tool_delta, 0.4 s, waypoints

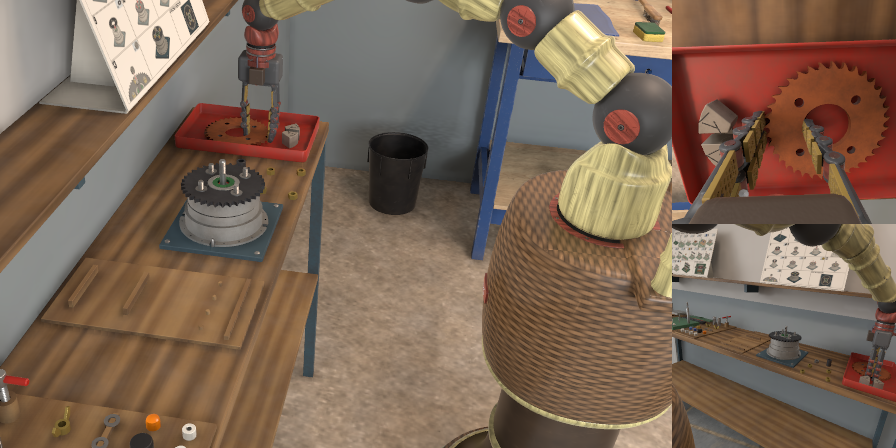R -133 775 1591, -2 100 0, -99 -2 13, 45. Base. Camera 800, 3 54 84, 100 -6 0

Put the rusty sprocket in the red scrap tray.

R500500499498500500515
